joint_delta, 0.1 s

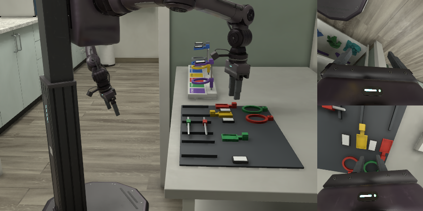R joints 113 76 -129 93 -76 5 121, 417 -471 895, -5 0 -100, 27 96 -1, 36. L joints 42 65 -126 111 12 -43 97, 220 269 638, 30 0 -96, 0 100 0, 110. Torso joints 735. Base. Camera -431 -1476 1305, 44 83 -33, 88 -47 -1

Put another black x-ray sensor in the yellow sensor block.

R510601507522490453511500 L500500500500499500501500 B500500500
